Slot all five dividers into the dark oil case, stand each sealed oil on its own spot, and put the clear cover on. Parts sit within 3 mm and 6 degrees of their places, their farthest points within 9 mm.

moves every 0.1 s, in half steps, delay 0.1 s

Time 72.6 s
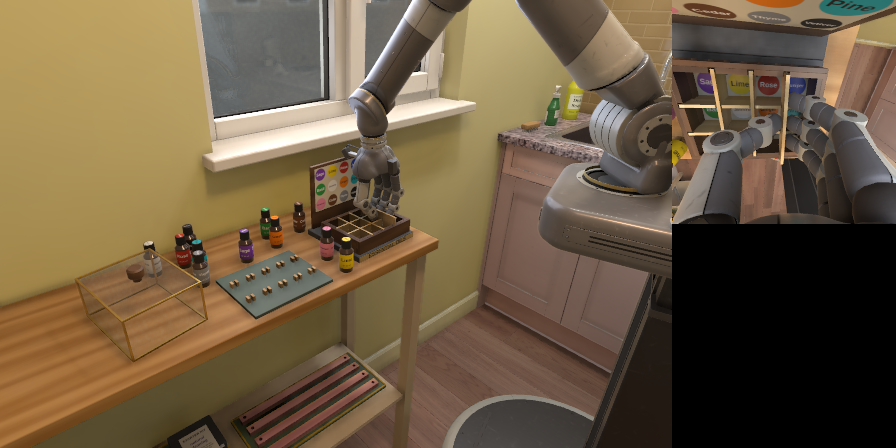C527 R524620503508599508573489567003t500486676i530512678m500511678r470511678e565480447

Rt500495500i500505500m500505500r500506500
hold
Ri500503500
hold
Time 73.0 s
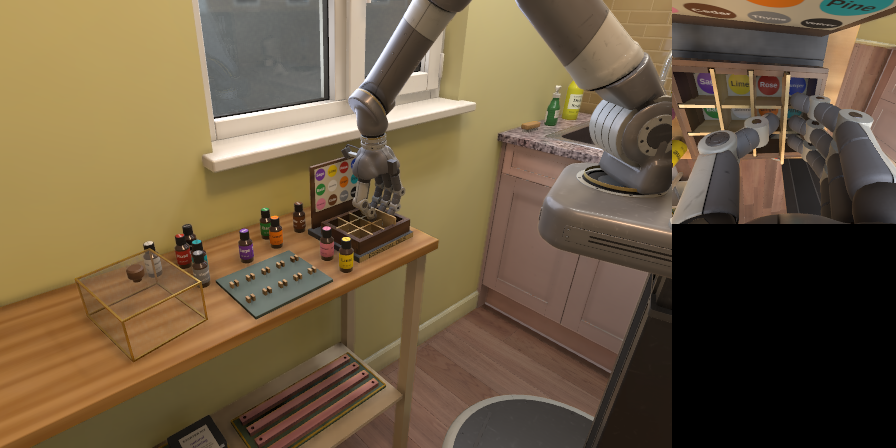C527 R524620503508599508573489567012t500481676i530516678m500516678r470517678e565480447

R501496502m500501500
R501484502498502504500
R501470502491502508500
R503466501487500513500
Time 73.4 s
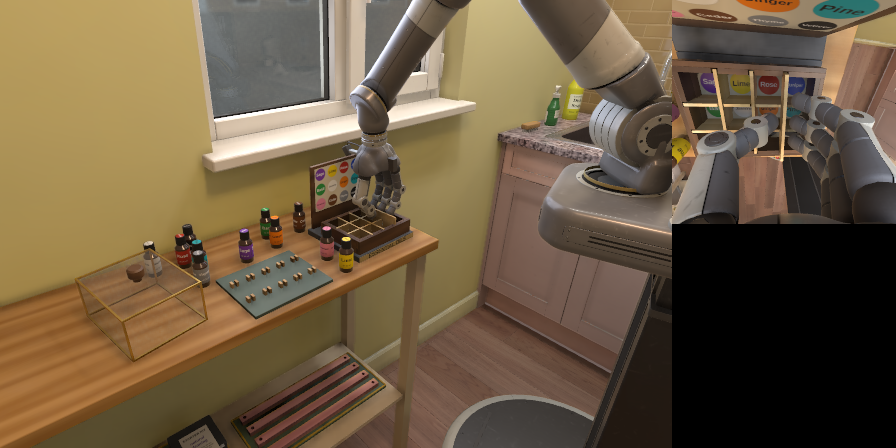C527 R524618503506600507574491567014t500480676i530517678m500517678r470517678e567479448

R500470500488500514500
R497482499492500510500
hold
hold
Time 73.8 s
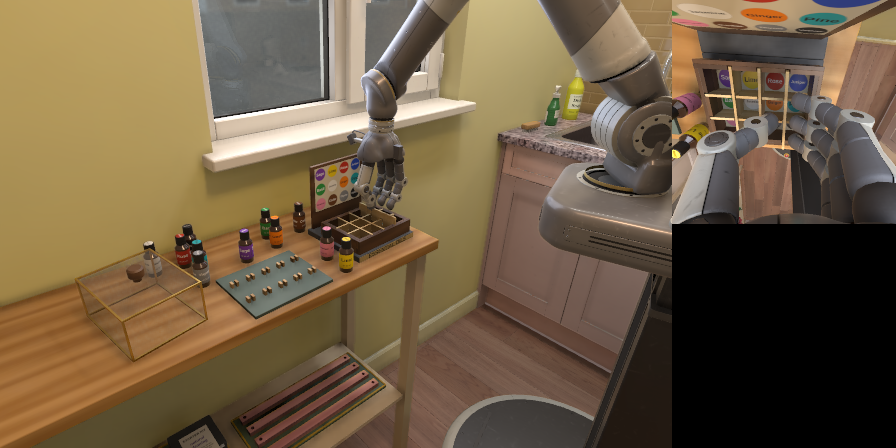C527 R524612503498600499574502567014t500480676i530517678m500517678r470517678e574474453

hold
R493502492497502502500
R486504485493502504500
R491510489
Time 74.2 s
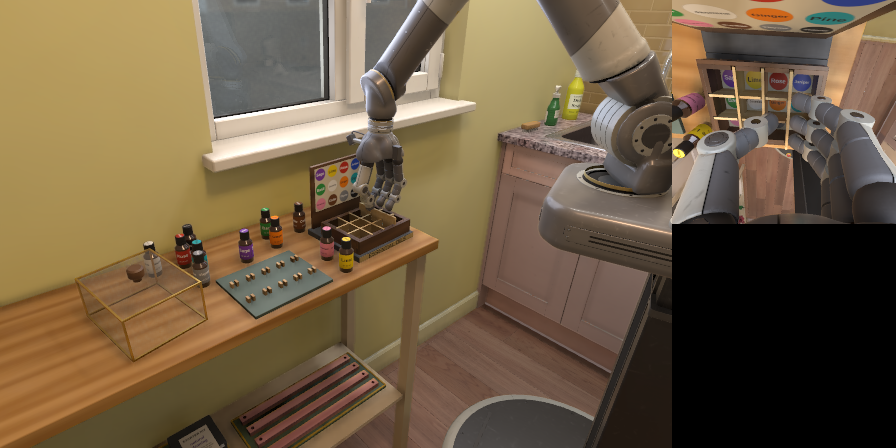C527 R523613502497600497575504567014t500480676i530517678m500517678r470517678e574474454

R498516497
R500520500
R500522500
R500522500
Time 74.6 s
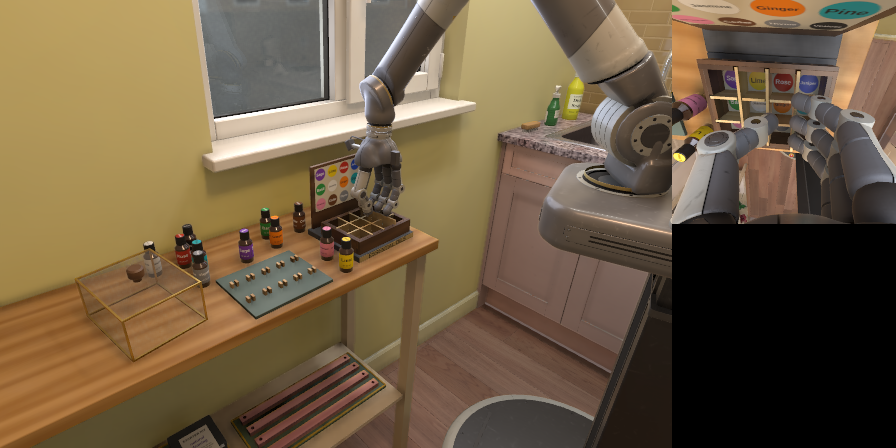C527 R522616501496600496575505566014t500480676i530517678m500517678r470517678e572475455

R502518499
R502510499r500501501
Rm500501501
Ri500502501
hold
R500506500m500502501r500502501
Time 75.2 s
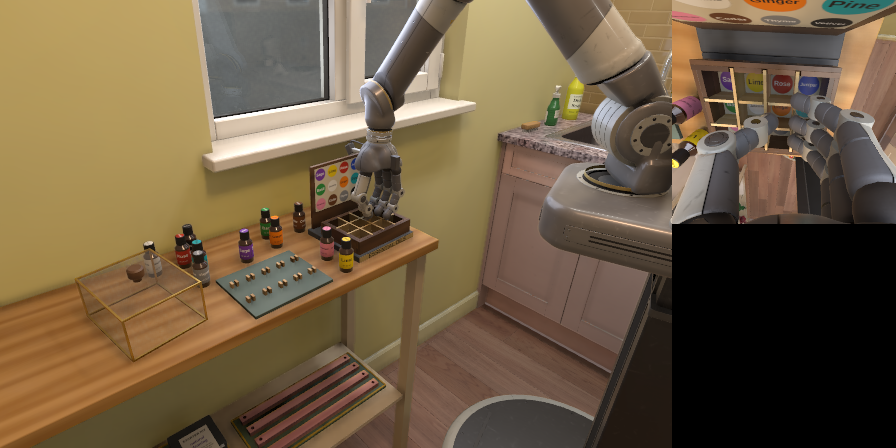C527 R522618501496600496575505566013t500480676i530516677m500516677r470516677e571476456

R500492500i500503502m500502502r500503502
R499478498
R500466500i500501500m500501500r500501500
R502468499i500499499m500499499r500499499
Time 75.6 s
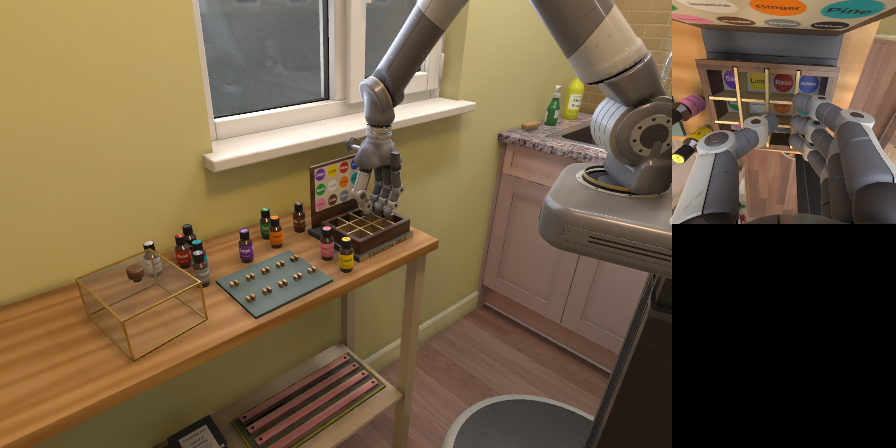C527 R522615501496600496574505566015t500480676i530519679m500518679r470519679e572475455

R500482500
hold
hold
hold
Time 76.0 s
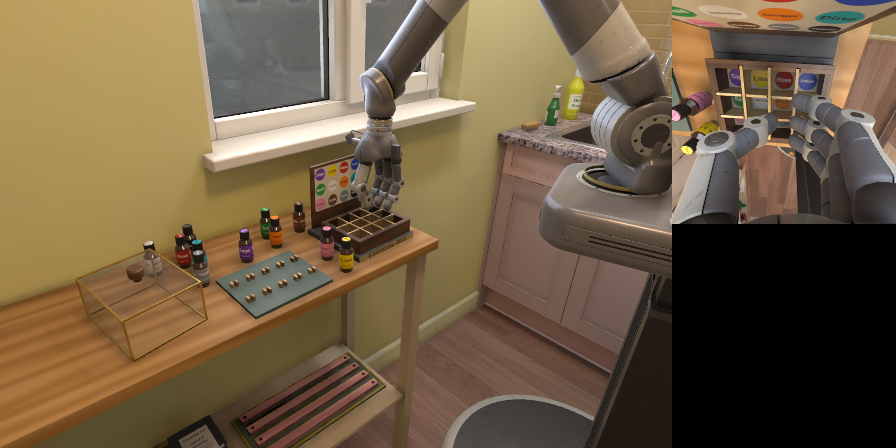C527 R522612501496600496575505566014t500480676i530518678m500518678r470518678e574473454

Rt500496502i500505502m500504501r500505502
Rt500479507i500522505m500521506r500521505
Rt500457507i500572500m500547506r500572499
Rt500439501i500583489m500557501r500583489
Rt500444494i500573478m500552494r500574479
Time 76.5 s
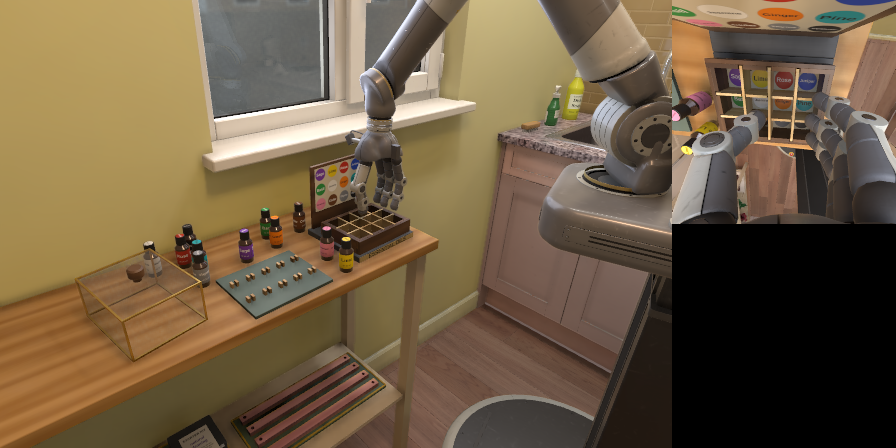C527 R522612501496600496575505566052t500463682i530544684m500538684r470544684e574473454

Rt500464493i500544477r500544478
Rt500481494i500523485r500521485
Rt500492497i500511491r500508493
Rr500506495
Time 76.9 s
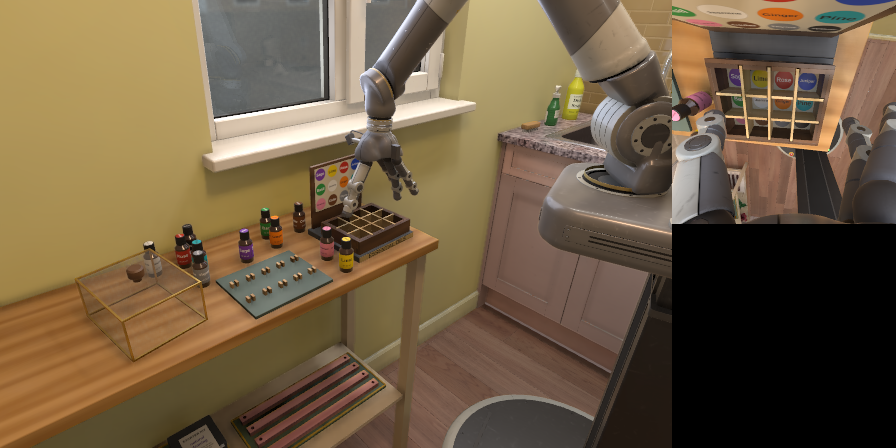C527 R522612501496600496575505566153t500410677i530622659m500589679r470620661e574473454

R503496498502494499500t500507499m500492500
R505488492503482498500t500511500m500489500
R507486489505472497500t500510499m500489499
R510492485506468494500t500509499m500490499
